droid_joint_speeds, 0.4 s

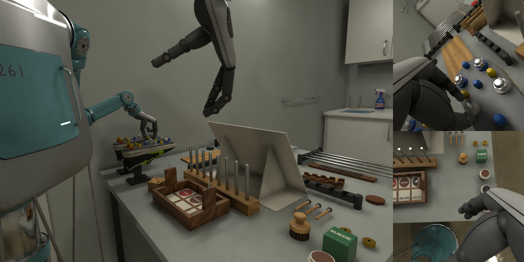R joints 84 18 -70 82 -84 95 -115, 412 -6 424, -72 23 -66, 69 19 -69, 96, tips 15 -12 123, 21 106 124, 4 106 125. L joints -27 14 74 106 43 -72 -16, 105 648 193, 0 0 -100, -72 -70 0, 12, tips 15 -27 124, 15 -66 126, 6 -43 74. Torso joints 478. Base. Camera 482 -394 416, -13 97 -18, 99 13 -4

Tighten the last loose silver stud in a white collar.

[0.00, 0.00, 0.00, 0.00, 0.00, 0.00, 0.00, 0.00, 0.000, 0.000, 0.000, 0.000, 0.000, 0.000, 0.000, 0.000, 0.000, 0.74, -0.26, -0.17, 0.28, -1.89, -0.48, 1.69, 0.88, 0.000, 0.000, 0.000, 0.000, 0.000, 0.000, 0.000, 0.000, 0.000, 0.000, 0.000, 0.000, 0.000]
